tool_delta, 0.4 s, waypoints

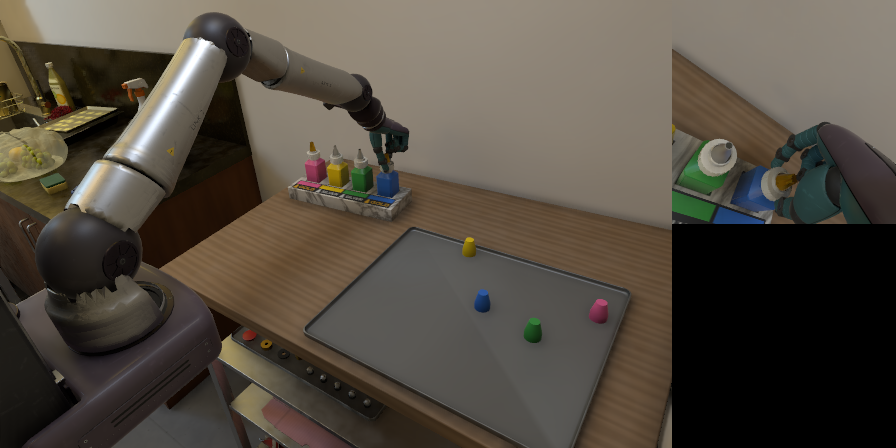R 70 505 1069, 1 100 -3, 67 2 75, 13, tips 3 26 125, 26 64 126, 7 45 69, -10 42 62, -21 41 55. Base. Camera 627, -6 53 85, 99 11 0

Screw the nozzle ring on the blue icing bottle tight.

R500500500500500500490t516511497i491489496m500500499r500500499l499500500 B500500500
